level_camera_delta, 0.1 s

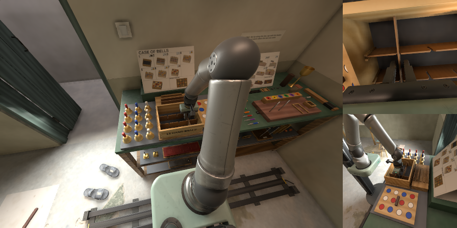R 109 625 480, 0 100 0, -98 0 -18, 18. Camera 703, 0 78 63, 100 0 0

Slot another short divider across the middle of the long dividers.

R500497500
